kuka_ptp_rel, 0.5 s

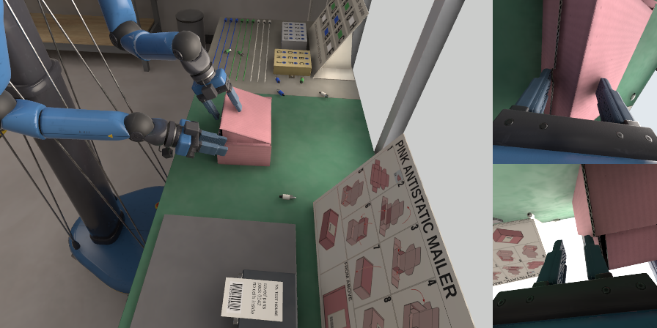R joints -10 -27 109 2 -14 -1, 456 -145 98, 91 17 -37, -18 98 1, 29. L joints -39 1 109 -16 -89 -53, 454 -4 113, 45 0 -89, 89 2 45, 66. Torso joints 816. Base. Camera 569 -814 731, -5 69 -72, 100 8 1

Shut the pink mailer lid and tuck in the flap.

R: PTP_REL {A1 -0.02, A2 0.02, A3 -0.01, A4 -0.08, A5 -0.01, A6 0.08}
R: GRIP(29.6)
L: PTP_REL {A1 2.64, A2 3.16, A3 -4.55, A4 6.05, A5 -5.45, A6 -1.78}
L: GRIP(65.6)
